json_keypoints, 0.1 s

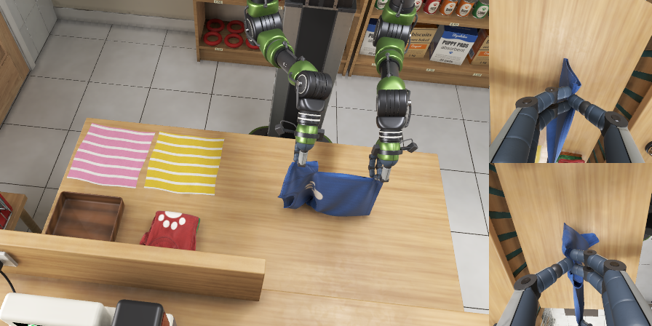R 541 -33 295, 10 0 -100, -100 1 -10, 0, tips 0 -4 141, 12 8 145, -12 7 144. L 535 198 258, 9 2 -100, 98 18 9, 0, tips 0 5 141, 12 -7 144, -12 -6 144. Base. Camera 1281 -150 1356, -56 -3 -83, -11 99 4
{"right": {"points": [529.7, -33.4, 414.9, 551.4, -33.3, 296.5, 531.5, -33.1, 294.5], "thumb": [0.0, -4.3, 141.3], "index": [11.5, 8.3, 144.8], "middle": [-11.5, 6.6, 144.3]}, "left": {"points": [525.0, 196.1, 377.1, 545.1, 199.9, 258.5, 525.6, 196.2, 256.7], "thumb": [0.0, 5.1, 141.2], "index": [11.5, -7.1, 144.5], "middle": [-11.5, -5.9, 144.2]}, "base": [0.0, 0.0, 0.000]}

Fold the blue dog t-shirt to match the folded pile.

{"right": {"points": [549.2, -29.1, 395.7, 568.0, -28.9, 276.7, 548.1, -28.8, 275.3], "thumb": [0.0, 7.1, 135.2], "index": [11.5, -3.4, 139.5], "middle": [-11.5, -3.4, 139.4]}, "left": {"points": [542.0, 199.9, 352.0, 560.1, 204.0, 233.0, 540.6, 199.8, 231.6], "thumb": [0.0, -6.6, 135.3], "index": [11.5, 3.9, 139.4], "middle": [-11.5, 4.8, 139.2]}, "base": [0.0, 0.1, 0.000]}
